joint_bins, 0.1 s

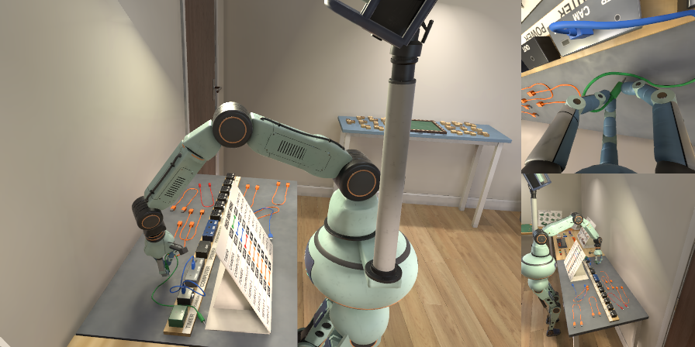R joints -10 57 82 -28 46 -10, 549 20 52, -5 -34 -94, 74 62 -26, 11, tips 0 -4 146, 26 15 145, -3 6 145. Torso joints 313. Base. Camera 190 1021 843, 6 -91 -41, -100 -8 4

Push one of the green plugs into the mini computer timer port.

127 129 127 126 130 102 0 128 128 128 128 128 128 128 128 128 128 128 128 128
